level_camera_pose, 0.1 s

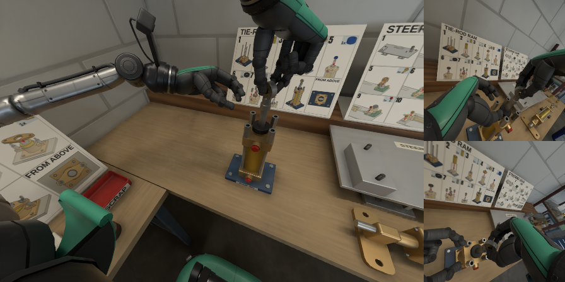R 105 125 269, 0 100 0, 90 0 44, 14, tips 15 29 124, 24 59 126, 7 57 126, -10 40 66, -21 39 60. L 40 167 301, 75 47 -47, -56 6 -83, 28, tips 15 -25 124, 24 -69 125, 6 -68 125, -10 -40 65, -22 -39 59. Base. Head 24 36. Camera 1255, -5 71 71, 100 7 0
R526531317500600500590500544014t500500500i500500500m500500500r500500500l500500500 L510542325575547453444506417028t500500500i500500500m500500500r500500500l500500500 B500500500 E500500

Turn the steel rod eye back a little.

R526531317500600500590500544000t502513497i499494497m499495497r500500498l500500498 L503540328562562452431514429028m499500500
